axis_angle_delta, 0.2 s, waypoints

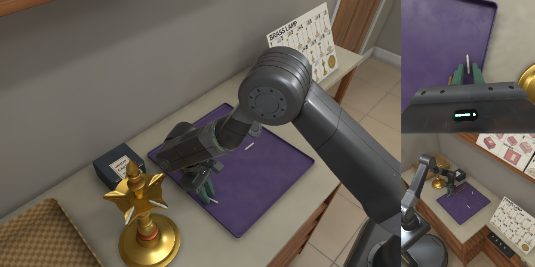R 567 62 19, -36 -6 -93, -17 99 0, 21. Base. Camera 265 489 835, 43 -54 -72, -78 -63 1

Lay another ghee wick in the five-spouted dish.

position: 0.0 0.0 -0.1; gripper: 1.8
base: 0.0 0.0 0.0
